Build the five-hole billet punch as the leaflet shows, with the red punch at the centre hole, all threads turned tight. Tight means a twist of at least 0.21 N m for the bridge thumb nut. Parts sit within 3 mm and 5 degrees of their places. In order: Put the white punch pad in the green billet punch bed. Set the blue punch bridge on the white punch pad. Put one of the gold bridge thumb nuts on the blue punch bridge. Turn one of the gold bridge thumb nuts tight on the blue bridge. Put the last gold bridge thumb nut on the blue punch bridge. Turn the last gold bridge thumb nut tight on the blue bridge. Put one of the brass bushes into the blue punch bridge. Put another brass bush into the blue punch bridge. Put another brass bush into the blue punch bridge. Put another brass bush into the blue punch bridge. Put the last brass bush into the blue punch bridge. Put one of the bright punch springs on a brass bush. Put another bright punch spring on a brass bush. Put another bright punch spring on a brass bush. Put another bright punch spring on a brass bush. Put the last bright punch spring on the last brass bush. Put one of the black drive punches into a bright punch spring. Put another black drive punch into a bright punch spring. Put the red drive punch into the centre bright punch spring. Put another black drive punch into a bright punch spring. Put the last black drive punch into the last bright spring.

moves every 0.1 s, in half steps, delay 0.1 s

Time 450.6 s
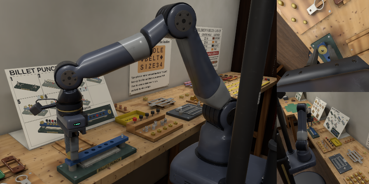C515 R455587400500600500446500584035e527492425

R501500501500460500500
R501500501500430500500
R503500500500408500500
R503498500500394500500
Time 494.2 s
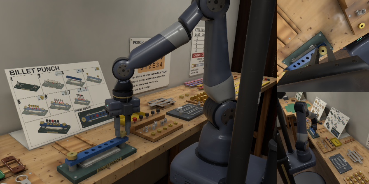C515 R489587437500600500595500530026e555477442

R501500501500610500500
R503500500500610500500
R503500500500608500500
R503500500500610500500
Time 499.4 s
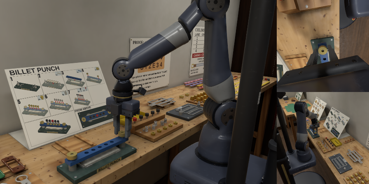C515 R489587436500600500593500463035e555477442

R501500501500388500500
R501498501500390500500
R501498501501390501500
R500500500501392501500
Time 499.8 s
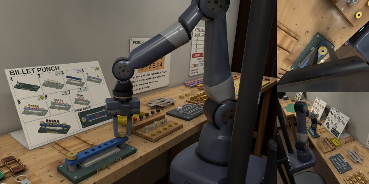C515 R489587436500600500590500544035e555477442

R501500501500408500500
R501498501500430500500
R501498501500462500500
R501500501500488500500
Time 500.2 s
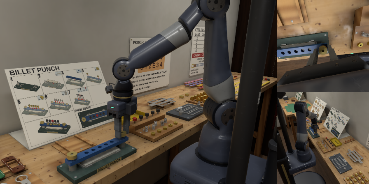C515 R489587436500600501548500588035e555477442

R501500501
R501498501500500500465
hold
hold
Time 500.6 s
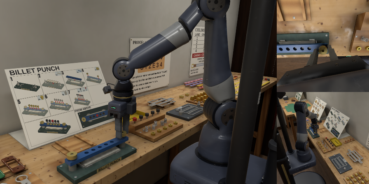C515 R489587437500600501546499589030e555477442

R501500499
R501500499499504501500
R501500499499528501500
R501500499500556500500
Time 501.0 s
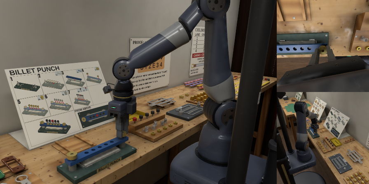C515 R489587437500600501549500587026e555477442

R501500499500582500500
R501500499499602501500
R501500499499610501500
R501500499499610501500
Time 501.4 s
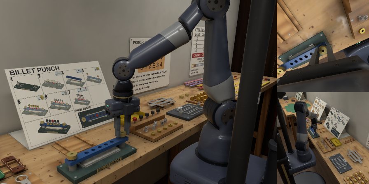C515 R489587437500600501592500540026e555477442

R501500499499612501500
R501500499499612501500
R501500499499612501500
R501500499499610501500
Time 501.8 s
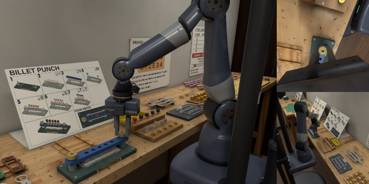C515 R489587437501600501591500458026e555477442

R501500499499610501500
R501500499499612501500
R501498499499610501500
R501498499499612501500
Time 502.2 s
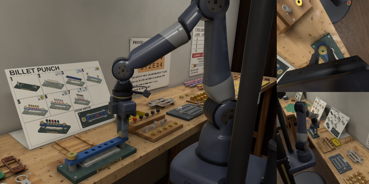C515 R489587437501600500530500405026e555477442

R501498499499612501500
R501498499499612501500
R501498499499612501500
R501498499499612501500
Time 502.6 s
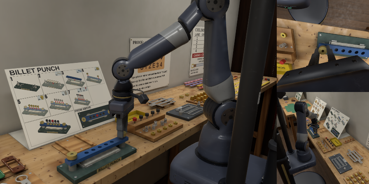C515 R489587437501600500450500413026e555477442

R501498499499612501500
R501498499500614500500
R501498499500612500500
R501498499499610501500
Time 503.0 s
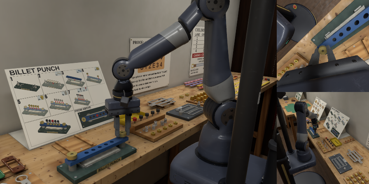C515 R489588437500600500402500479026e555477442

R501498499499610501500
R501498499500612500500
R501498499500612500500
R501498499499610501500
